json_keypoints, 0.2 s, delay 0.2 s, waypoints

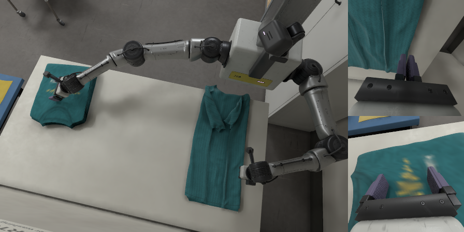R 376 -978 77, 11 -79 -60, -99 -14 0, 92. L 564 58 101, 0 0 -100, -8 100 0, 6. Base. Camera 733 -280 1138, -33 -5 -94, -25 97 3
{"right": {"points": [362.4, -883.4, 149.6, 431.3, -970.3, 77.0, 320.1, -985.8, 77.0]}, "left": {"points": [564.1, 59.0, 221.5, 562.7, 71.2, 101.4, 564.6, 45.7, 101.5]}, "base": [0.0, 0.0, 0.000]}

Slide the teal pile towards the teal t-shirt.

{"right": {"points": [361.3, -875.7, 143.6, 430.0, -961.8, 70.2, 318.9, -977.5, 70.2]}, "left": {"points": [562.7, 61.5, 221.2, 561.5, 74.4, 101.1, 563.7, 46.7, 101.3]}, "base": [-0.7, 0.0, 0.000]}
